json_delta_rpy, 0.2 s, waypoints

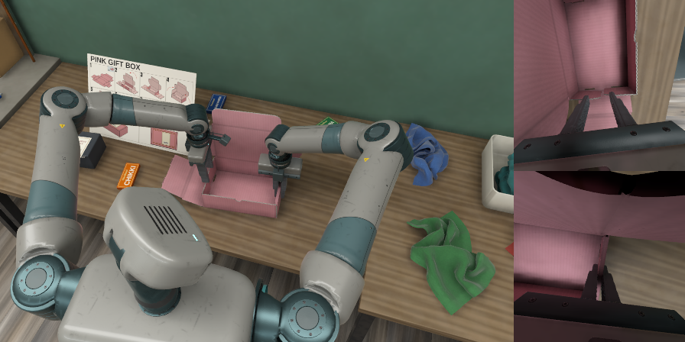R 627 -128 812, 0 0 -100, -4 -100 0, 9. L 644 116 861, 6 0 -100, -100 0 -6, 48. Base. Camera -182 -219 1972, 60 12 -79, 16 -99 -3

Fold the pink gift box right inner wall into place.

{"right": {"position": {"x": -0.4, "y": -0.4, "z": -18.7}, "rotation": {"roll": 0.0, "pitch": 0.1, "yaw": 0.0}, "grip": 0.05}, "left": {"position": {"x": -1.2, "y": 0.9, "z": -8.6}, "rotation": {"roll": 0.1, "pitch": 0.3, "yaw": -0.1}}, "base": {"forward": 0.0, "left": 0.1, "turn_left": 0.0}}
